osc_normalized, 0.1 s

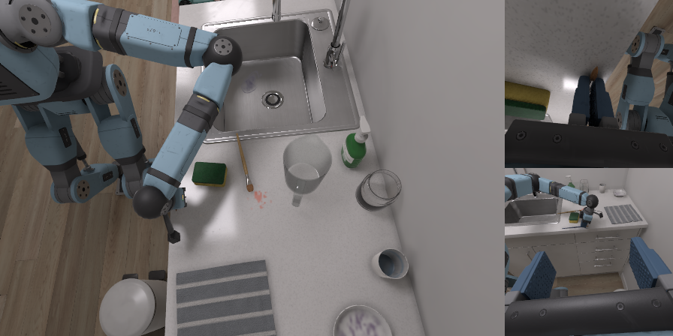R 418 -65 399, 8 97 -21, 99 -5 16, 94. L 424 498 20, -35 0 -94, 1 -100 0, 5. Camera 679 764 783, -39 -4 -92, 7 99 -8

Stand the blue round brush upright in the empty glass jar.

[0.000, 0.000, 0.000, 0.000, 0.000, 0.000, -1.00, 0.012, 0.021, 0.077, 0.021, -0.022, 0.015, 1.00]
